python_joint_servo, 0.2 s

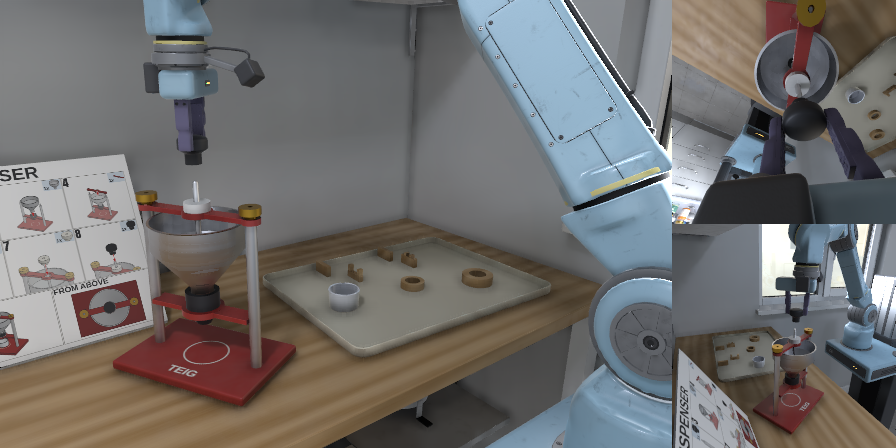R joints -8 31 32 74 -44 95 -39, 554 246 331, 0 1 -100, 75 -66 0, 38. Torso joints 553. Base. Camera -119 508 441, 77 -57 -30, -59 -81 1
arm.servo_j([-0.133, 0.543, 0.553, 1.283, -0.776, 1.662, -0.676])
arm.gripper.move(0.038)
torso.move(0.553)
base.move(0.000, 0.000, 0.000)

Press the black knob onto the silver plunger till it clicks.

arm.servo_j([-0.132, 0.542, 0.553, 1.286, -0.775, 1.659, -0.676])
arm.gripper.move(0.028)
